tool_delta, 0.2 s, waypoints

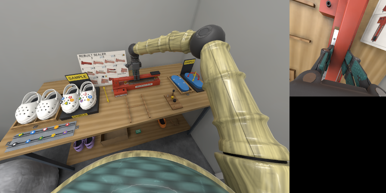R -78 494 744, 0 100 0, -27 0 96, 34. Base. Camera 608, 0 71 70, 100 0 0

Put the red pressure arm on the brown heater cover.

R501500505500499500488 B500500500
